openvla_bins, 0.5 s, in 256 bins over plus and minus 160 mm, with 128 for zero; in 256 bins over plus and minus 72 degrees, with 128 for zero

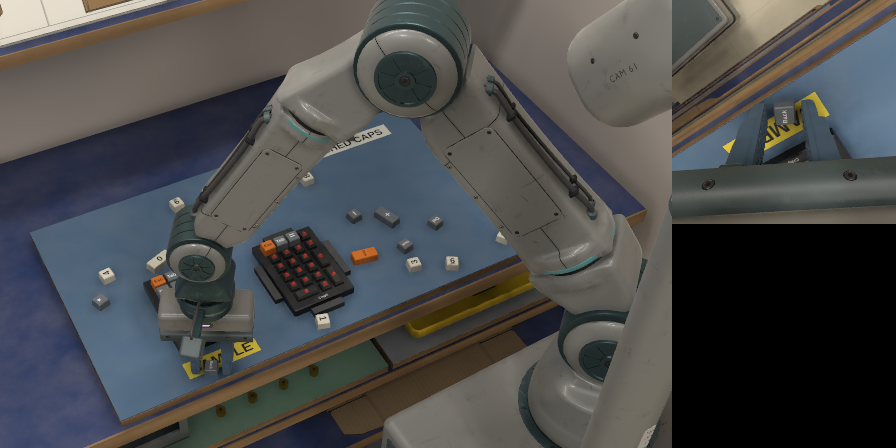R -158 176 1319, -4 70 72, -100 -2 -3, 28. Camera 1104, 3 -70 -72

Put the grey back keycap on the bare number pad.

128 125 125 128 128 128 0
